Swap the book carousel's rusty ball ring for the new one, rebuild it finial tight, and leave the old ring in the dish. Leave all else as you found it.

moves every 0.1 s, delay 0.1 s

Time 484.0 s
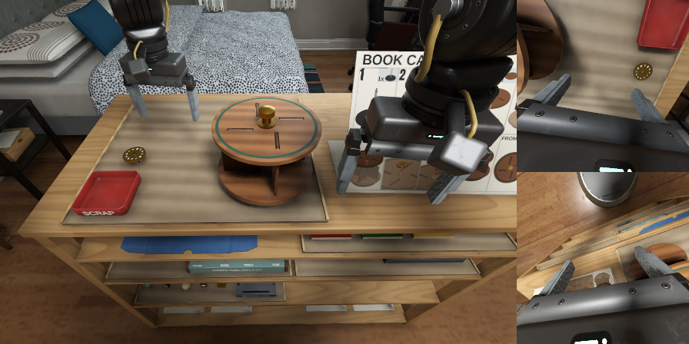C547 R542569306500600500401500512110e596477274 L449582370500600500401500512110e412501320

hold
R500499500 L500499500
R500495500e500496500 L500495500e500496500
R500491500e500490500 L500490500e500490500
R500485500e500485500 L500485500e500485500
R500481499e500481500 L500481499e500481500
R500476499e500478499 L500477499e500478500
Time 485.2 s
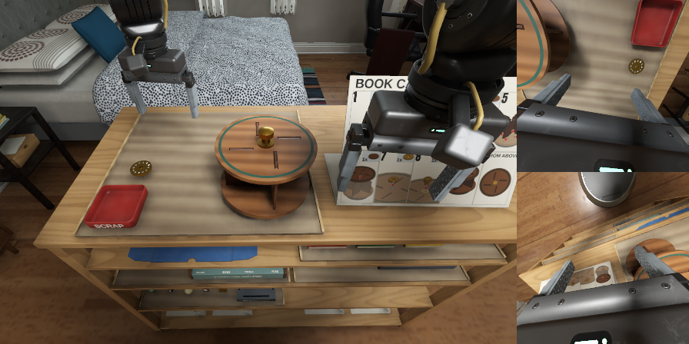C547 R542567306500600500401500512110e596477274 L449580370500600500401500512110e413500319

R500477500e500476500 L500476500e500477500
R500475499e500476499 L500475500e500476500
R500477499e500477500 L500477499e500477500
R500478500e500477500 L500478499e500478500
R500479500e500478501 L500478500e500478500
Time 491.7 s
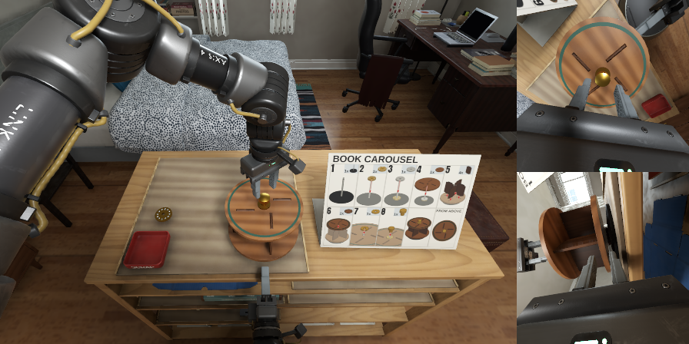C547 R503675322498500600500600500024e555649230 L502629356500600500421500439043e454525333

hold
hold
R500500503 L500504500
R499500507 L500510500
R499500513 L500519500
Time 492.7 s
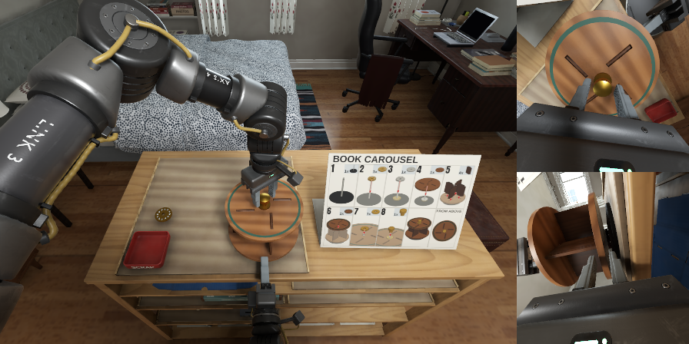C547 R503675330498500600500600500024e553648235 L502640356500600499421500439043e454535336

R500499515
R500499510500500500476 L501501499501500500460
R500500505 L500500499501500500460
L500499500500500500460
L499499500500500500468
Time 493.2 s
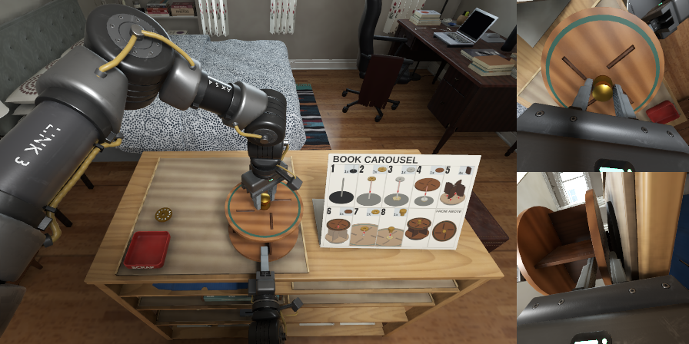C547 R502675337498500600500600500018e551648240 L502642356500600500421500439032e455537336

hold
hold
L499499500500496500500
L499499500500477500500
L499499500500456500500
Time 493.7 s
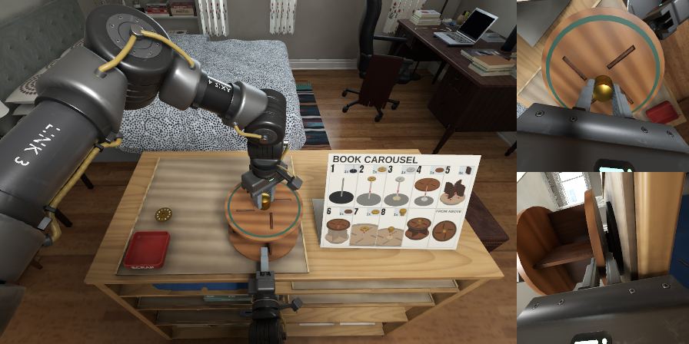C547 R502675337497500600500600500012e551648240 L502642356500600500423500436031e455537336

L499499500500440500500
L499499500500433500500
L499499500500431500500
L499499500500432500500
L499499499500432500500
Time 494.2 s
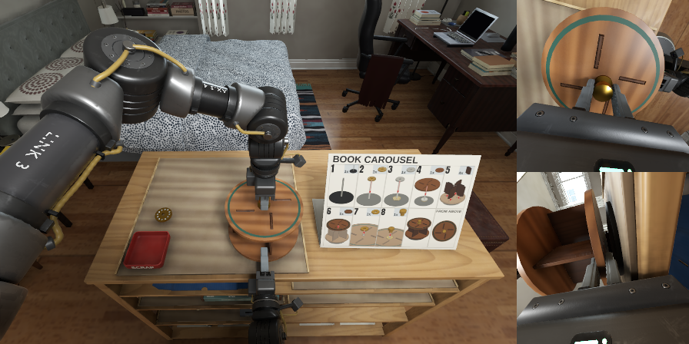C547 R502675337497500600500600500012e551648240 L502642356500600500512500401031e451544338

L499499499500432500500
L499499499500432500500e497506501
L499499499500433500500e499501500
L499499499500432500500e499496500
L499499499500432500500e499497500
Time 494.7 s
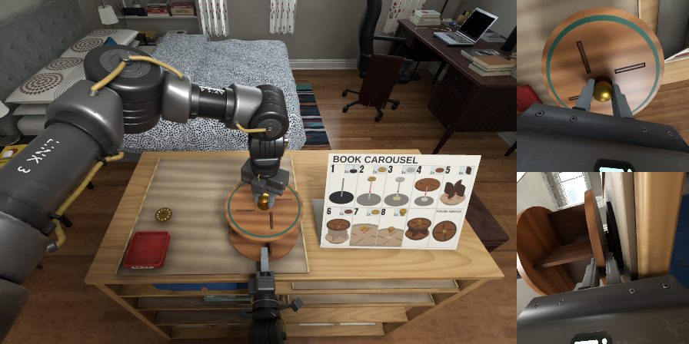C547 R502675337497500600500600500012e551648240 L502642356500600500594500467031e449549338

L499499499500432500500e500499500
L499499499500432500500e500499500
L499499499500432500500e499501500
L500499499500432500500e500499500
L500499499500431500500e500499500
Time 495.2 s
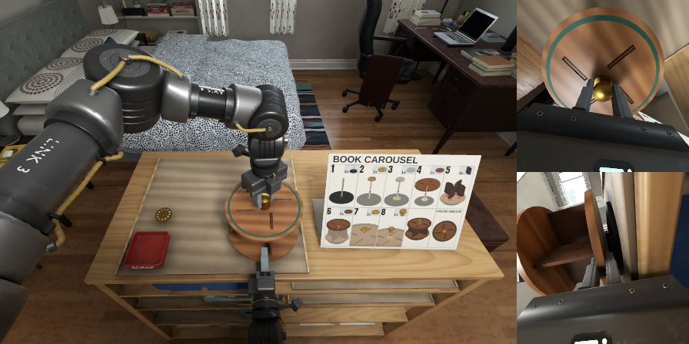C547 R502675337498500600500600500012e551647240 L502642356500600500571500570031e449548338

L500499499500432500500e500500500
L500499499500431500500e500499500
L500499499500432500500e500500500
L500499499500432500500e500498500
L500499500500432500500e500500500
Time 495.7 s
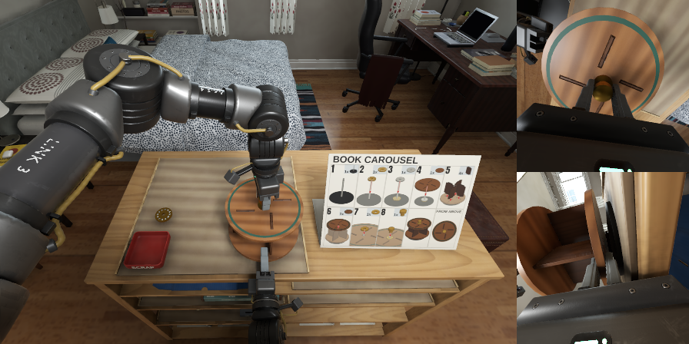C547 R502676337498500600500600500012e551648240 L502642356500600500468500595031e449549338

L500499500500434500500e500500500
L500499500500440500511
L500499500500461500500
L500499500500482500500
hold
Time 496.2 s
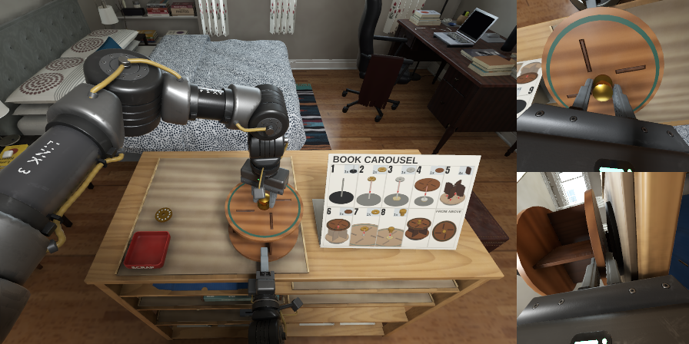C547 R502675337498500600500600500012e551648240 L502642356500600500406500535042e448550339

hold
L500500499
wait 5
R500498499
hold
hold
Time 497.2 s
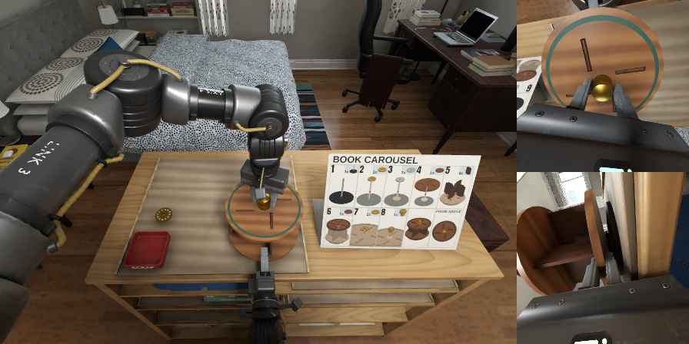C547 R502675337498500600500600500012e551648240 L502642356500600500406500534042e448551339

hold
L500499499500522500500e503492499
L500499499500545500500
L500499499500562500500
L500500500500566500500e507483497
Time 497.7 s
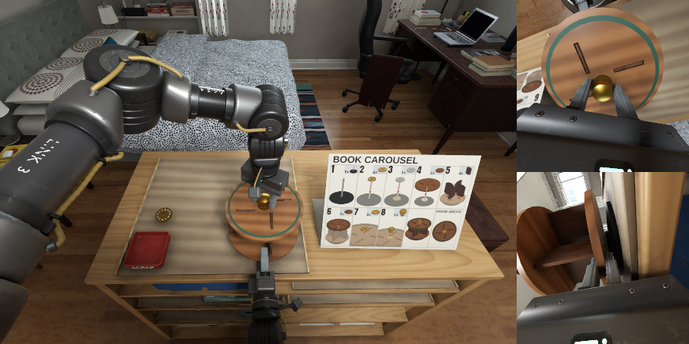C547 R503675337498501600500600499012e551648240 L502642356500600500413500549042e449548338

L500500500500568500500
L500499500500568500500
L500499499500568500500
L500500499500568500500e509481495
L500499499500568500500e506488497
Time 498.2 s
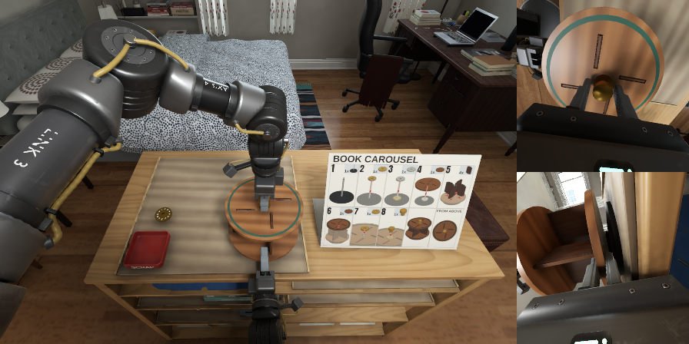C547 R502675337498501600500600499012e552648240 L502642356500600500513500599042e452541337

L500499500500569500500
L500500499500568500500e500499500
L500500500500568500500e499500500
L500500499500568500500e496502501
L500499500500568499500e499499500
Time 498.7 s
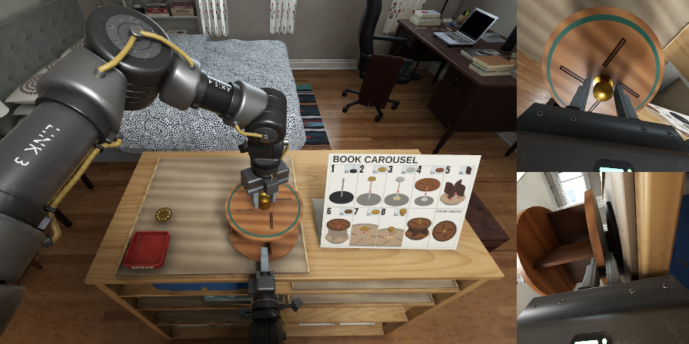C547 R502675337498501600500600499012e551648240 L502642356500600500595500531042e454538336

L500500499500568500500e499499500
L500499500500567500500e499499500
L500500499500568500500e500500500
L500499500500569500500e499499500
L500500499500568500500e500500500
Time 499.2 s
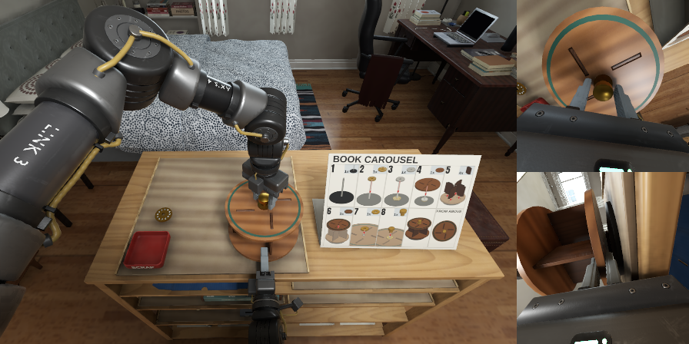C547 R502675337498501600500600499012e551648240 L502642356500600500578500437042e454537336

L500500500500568500500e500500500
L500500499500568500500e499500500
L500499499500567500500e499500500
L500499499500566500500
L500500500500560500460e503494498
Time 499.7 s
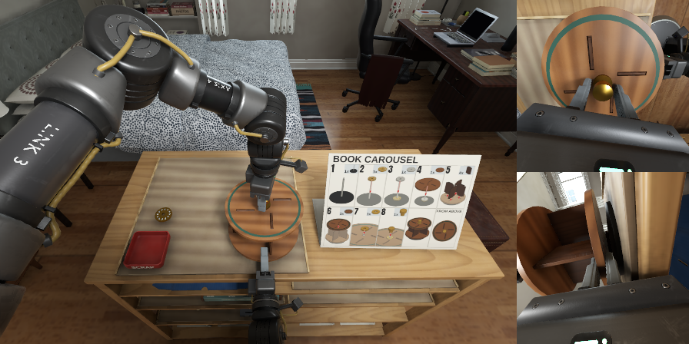C547 R502675337498501600500600499012e552648240 L502642356500600500467500406042e454537336

L500500500500540500460
L500500500500518500460
hold
L500499499500496500500
L500499499500477500500
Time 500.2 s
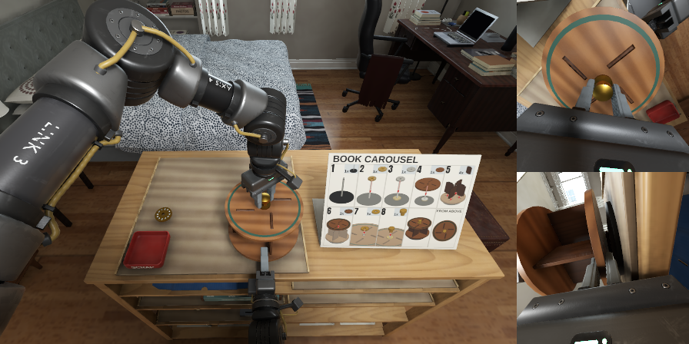C547 R502675337498501600500600499012e552648240 L502642356500600500421500439031e455535335

L500499499500456500500
L500499499500440500500
L500499499500435500500
L500499499500432500500
L500499499500432500500
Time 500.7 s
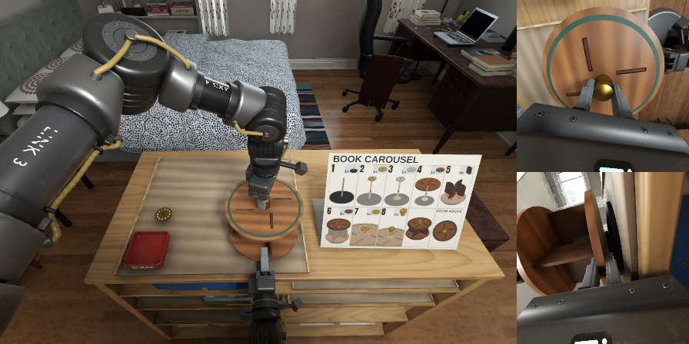C547 R502675337498501600500600499012e552648240 L502642356500600500478500402031e452540337

L500499499500432500500
L500499500500432500500
L500499500500431500500e495512502
L500499500500431500500e497503501
L500499500500431500500e500500500
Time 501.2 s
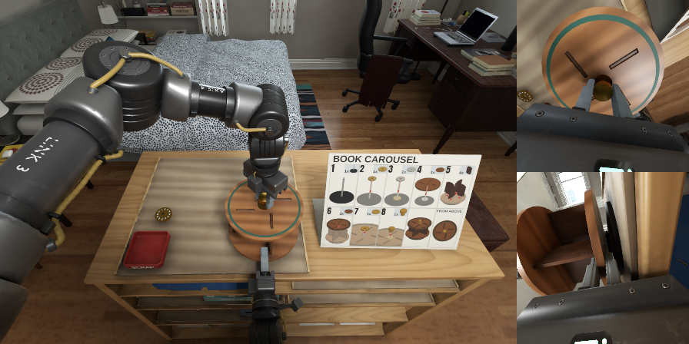C547 R502675337498501600500600499012e552648240 L502642356500600500578500437031e449548338

L500499500500432500500e500500500
L500499500500433500500e500499500
L499499500500432500500e499500500
L499499500500432500500e499499500
L499499500500432500500e499500500
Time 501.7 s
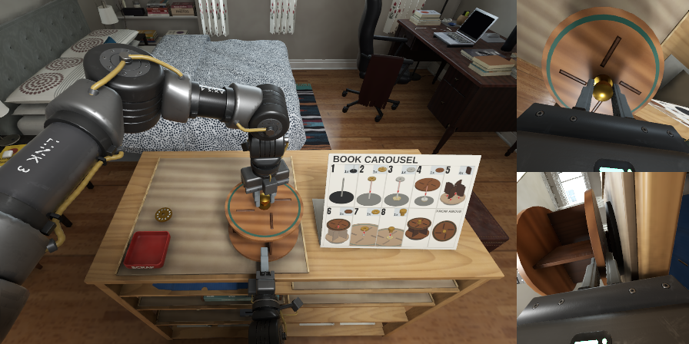C547 R502675337498501600500600499012e551648240 L502642356500600500590500543031e449549338

L499499500500431500500e499500500
L499499500500432500500e499498500
L499499500500432500500e499500500
L499499500500432500500e500498500
L499499499500432500500e500500500
